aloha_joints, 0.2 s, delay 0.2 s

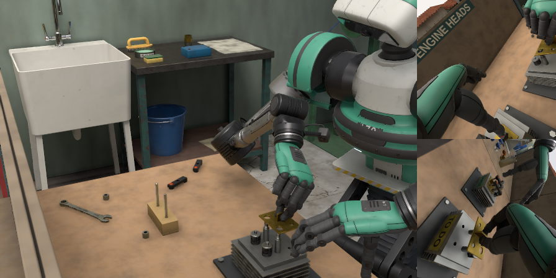R joints 47 30 -46 136 37 -87 -10, 415 1 927, 43 -10 -90, 29 96 4, 0, tips 15 39 124, 17 54 125, 7 44 65, -10 42 58, -22 41 53. L joints 29 35 3 120 73 -81 -25, 503 189 965, 24 -26 -94, -57 75 -35, 96, tips 15 12 123, 21 -106 124, 4 -106 125, -13 -107 122, -28 -104 102. Torso joints 204. Base. Camera 1060 577 1441, -58 -72 -38, -78 63 -2
[0.499, 0.616, 0.053, 2.087, 1.268, -1.412, -0.430, 1.00, 0.015, 0.012, 0.123, 0.021, -0.106, 0.124, 0.004, -0.106, 0.125, -0.013, -0.107, 0.122, -0.028, -0.104, 0.102, 0.826, 0.515, -0.803, 2.377, 0.652, -1.512, -0.177, 0.00, 0.015, 0.039, 0.124, 0.017, 0.054, 0.125, 0.007, 0.044, 0.065, -0.010, 0.042, 0.058, -0.022, 0.041, 0.053, 0.204, 0.000, 0.000, 0.000]

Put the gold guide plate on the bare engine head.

[0.499, 0.616, 0.053, 2.087, 1.267, -1.412, -0.430, 1.00, 0.015, 0.012, 0.123, 0.021, -0.106, 0.124, 0.004, -0.106, 0.125, -0.013, -0.107, 0.122, -0.028, -0.104, 0.102, 0.772, 0.544, -0.829, 2.386, 0.573, -1.446, -0.165, 0.00, 0.016, 0.047, 0.122, 0.018, 0.047, 0.123, 0.006, 0.044, 0.066, -0.011, 0.043, 0.058, -0.021, 0.041, 0.053, 0.204, 0.000, 0.000, 0.000]
